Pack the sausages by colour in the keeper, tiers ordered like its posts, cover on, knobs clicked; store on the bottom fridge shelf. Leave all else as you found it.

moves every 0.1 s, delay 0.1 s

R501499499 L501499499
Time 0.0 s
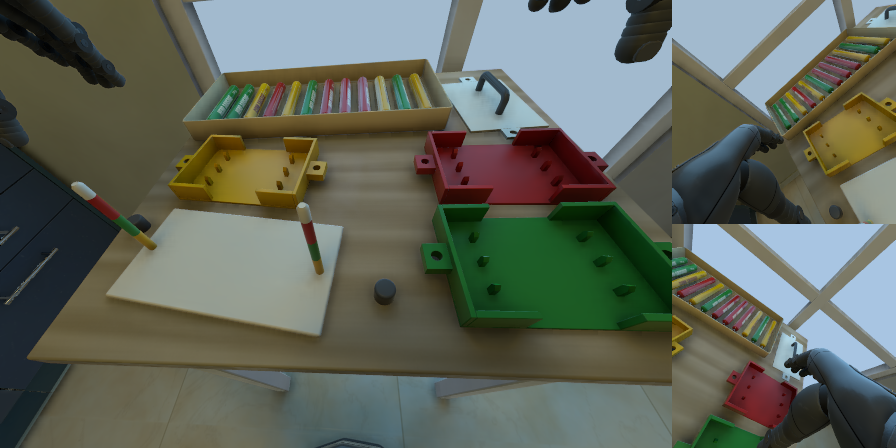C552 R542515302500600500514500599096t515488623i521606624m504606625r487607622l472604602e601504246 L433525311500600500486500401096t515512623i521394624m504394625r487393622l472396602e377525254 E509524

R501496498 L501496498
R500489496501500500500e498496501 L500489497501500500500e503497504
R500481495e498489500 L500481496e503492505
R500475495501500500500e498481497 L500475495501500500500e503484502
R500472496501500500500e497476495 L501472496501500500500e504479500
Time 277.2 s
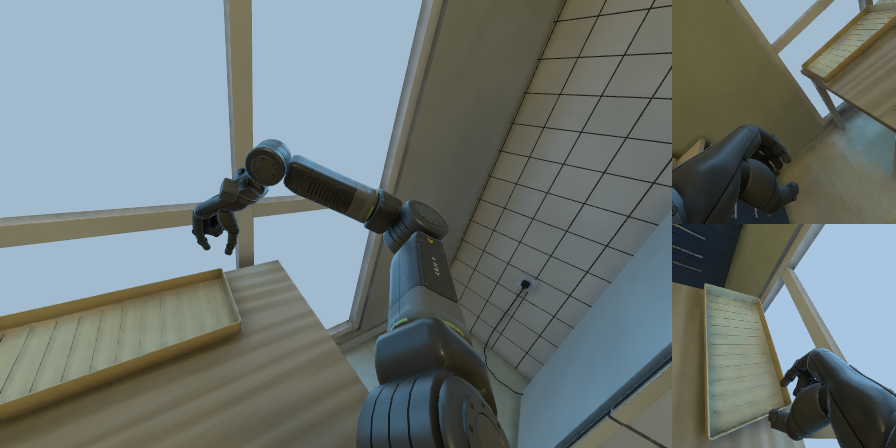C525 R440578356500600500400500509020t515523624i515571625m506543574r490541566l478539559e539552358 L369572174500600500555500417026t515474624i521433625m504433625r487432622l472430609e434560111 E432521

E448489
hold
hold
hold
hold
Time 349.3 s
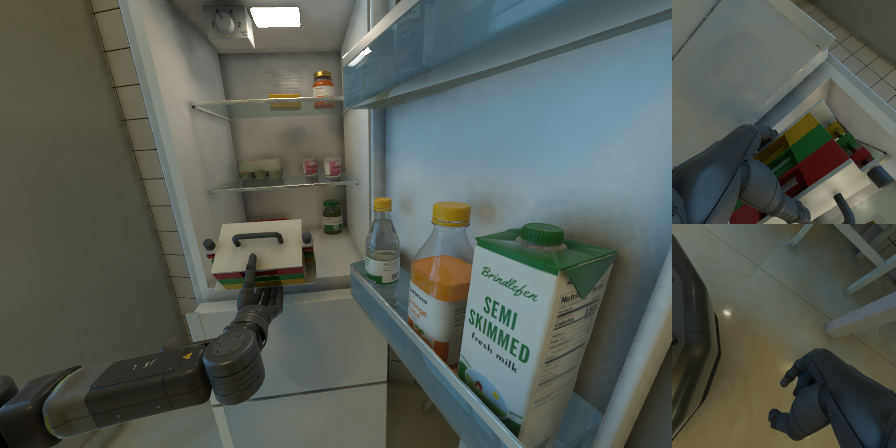C518 R588764215487591460530542586020t515523624i515571625m506543574r490540566l478539559e599634205 L456566372497444582509418444096t517504625i520388621m504393625r488393621l472396602e390576299 E519509

L501501524497500499500
L501501522497501499500
L500500516496501499500l500505502
L500498511494500499500
L501496507494500499500l500503502
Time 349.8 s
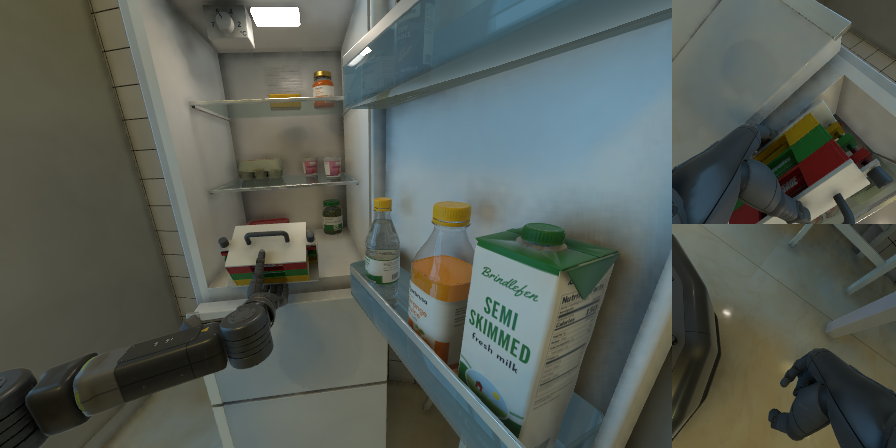C518 R588764215487591460530542586020t515523624i515571625m506543574r490540566l478539559e599634205 L456570384496453588508412454096t517504625i520388621m504393625r488393621l472396602e393577301 E519509

L501496506494500499500l500501500
L500496504493500499500l500502501
L499496503493500499500m500521501l500503502
L500495502494500499500l500502501
L501495503494500498500l500503502
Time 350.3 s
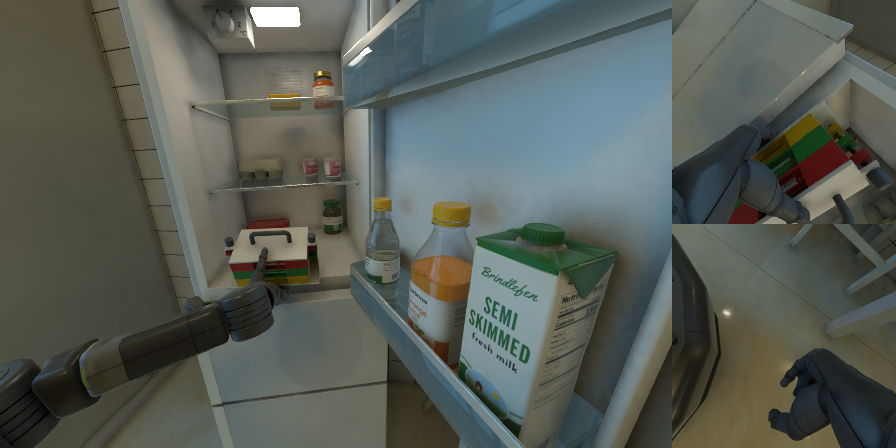C518 R588764215487591460530542586020t515523624i515571625m506543574r490540566l478539559e599634205 L455572388496470595507405470096t516504625i520388621m503393625r487393621l472395602e394574303 E519509

L501497503494500498500i500525506l500505503
L500497502494500499500l500506503e503493503
L500497502494500499500l500505503
L500496502494500498500r500509502l500504502
L501496502494500498500l500503502
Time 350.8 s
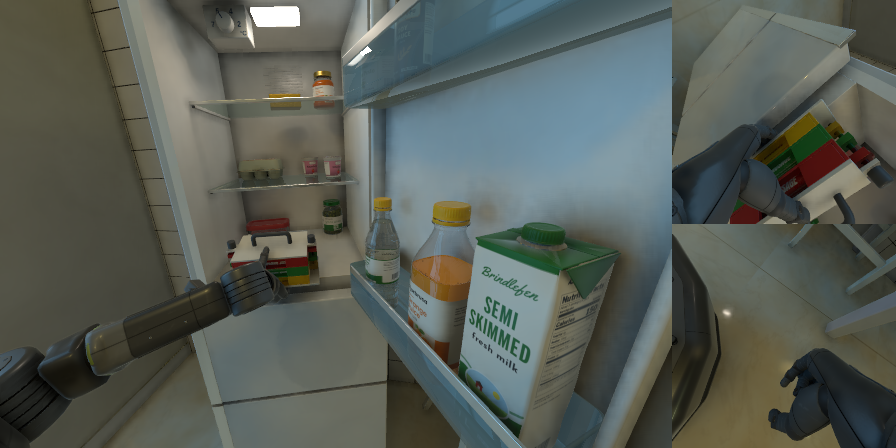C518 R588764215487591460530542586020t515523624i515571625m506543574r490540566l478539559e600634205 L455574390495486599505401487096t516504625i520389621m503393625r487393621l472396602e396571305 E519509

L501495502494500498500l500505503
L500496502494500498500l500505503
L500497502494500498500t499472502i501523506
L501497502495500499500m500520500l500504502
L501498501497500499500i500521506r500507502l500504502
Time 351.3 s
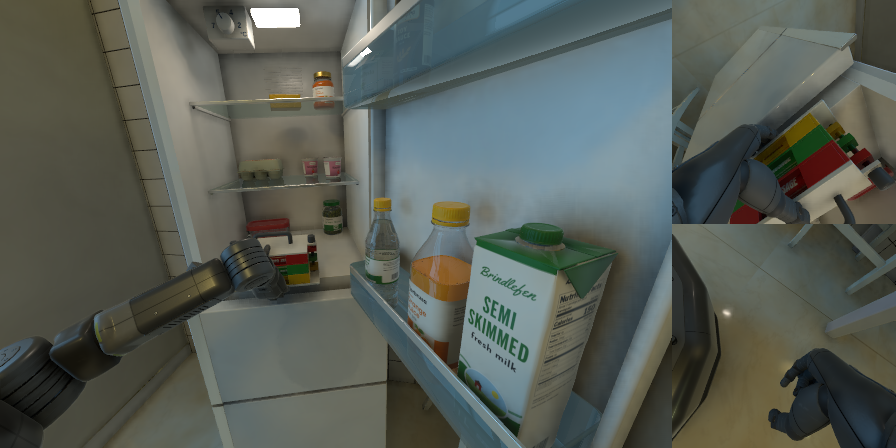C518 R588764215487591460530542586020t515523624i515571625m506543574r490540566l478539559e599634205 L455574392495502600503400502096t516505625i520390621m504394625r487394621l472397603e399569308 E519509

Lm500519500l500504502
Lm500518500l500504502
Lr500505501
Lt500470502
Lt500470503
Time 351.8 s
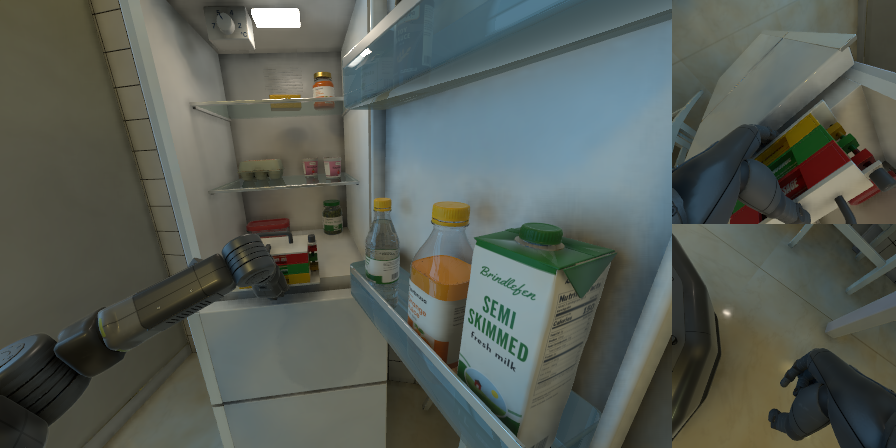C518 R588764215487591460530542586020t515523624i515571625m506543574r490540566l478539559e599634205 L455574393495504600502400504096t516506625i520390622m504395625r487395622l472398604e400569308 E519509

Ll499504502
Lm500517500r500505501
Lt500469503i500520505
hold
hold
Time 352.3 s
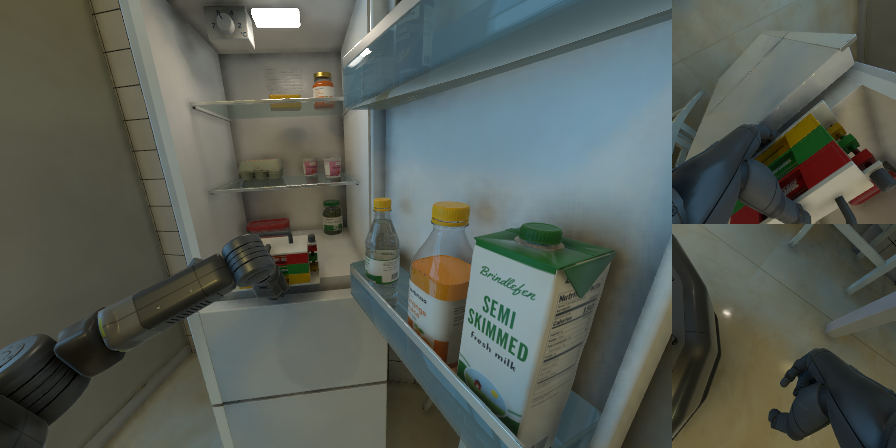C518 R588764215487591460530542586020t515523624i515571625m506543574r490540566l478539559e599634205 L455574393495504600503400504096t516507625i520391622m504396625r487395622l472399604e400569308 E519509

Li500519505
Lt501469503
hold
Ll499503502
Lt501468503
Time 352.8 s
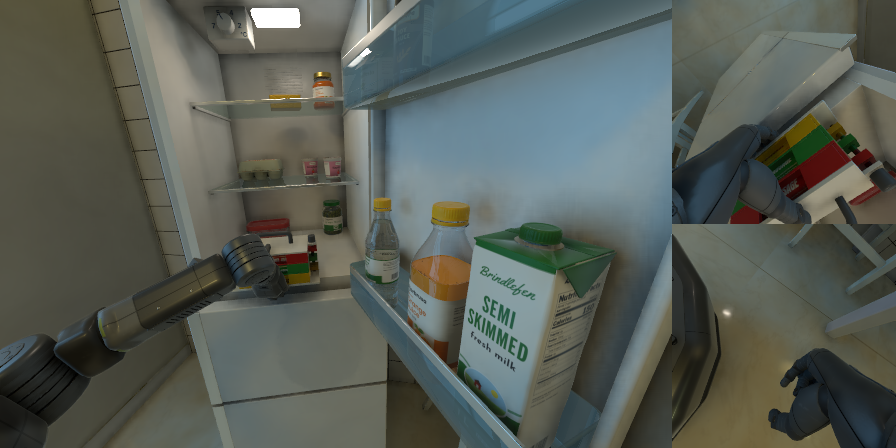C518 R588764215487591460530542586020t515523624i515571625m506543574r490540566l478539559e599634205 L455574393495504600503400504096t517507625i520391622m504396625r487395622l472399604e400569308 E519509

Ll499502501
Ll500501501
Li500519505l500501500
Ll500501500
Ll499502501
Ll499502501
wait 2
Lt501467503
Li500518505
hold
